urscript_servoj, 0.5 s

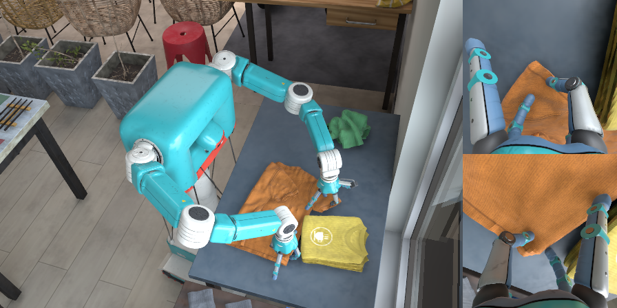R joints 88 46 -101 85 98 -62 52, 512 -210 17, 0 0 -100, 100 4 0, 29, tips 0 -21 123, 92 0 112, 0 21 123, -96 0 108. L joints 79 19 -73 56 -101 80 16, 563 69 18, 4 -1 -100, 81 -58 4, 30, tips 0 22 123, 94 0 111, 0 -21 123, -93 0 111. Torso joints 411. Base. Camera 841 -870 1369, -40 54 -74, 87 48 -12
servoj([1.5397, 0.8070, -1.7645, 1.4907, 1.7061, -1.0887, 0.8989]) # right
rq_move(197) # right
set_thumb([0.000, -0.021, 0.123]) # right
set_index([0.092, 0.000, 0.112]) # right
set_middle([0.000, 0.021, 0.123]) # right
set_ring([-0.096, 0.000, 0.108]) # right
servoj([1.3717, 0.3319, -1.2776, 0.9800, -1.7692, 1.4000, 0.2845]) # left
rq_move(195) # left
set_thumb([0.000, 0.022, 0.123]) # left
set_index([0.094, 0.000, 0.111]) # left
set_middle([0.000, -0.021, 0.123]) # left
set_ring([-0.093, 0.000, 0.111]) # left
set_torso([0.411])
set_base([0.000, 0.000, 0.0000])

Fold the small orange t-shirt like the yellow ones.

servoj([1.5273, 0.7961, -1.7652, 1.4755, 1.7008, -1.0821, 0.8948]) # right
set_index([0.095, 0.000, 0.109]) # right
set_middle([0.000, 0.022, 0.123]) # right
set_ring([-0.097, 0.000, 0.108]) # right
servoj([1.3644, 0.3212, -1.2819, 0.9596, -1.7726, 1.3886, 0.2741]) # left
set_index([0.097, 0.000, 0.108]) # left
set_ring([-0.096, 0.000, 0.108]) # left
set_base([0.000, 0.000, 0.0001])
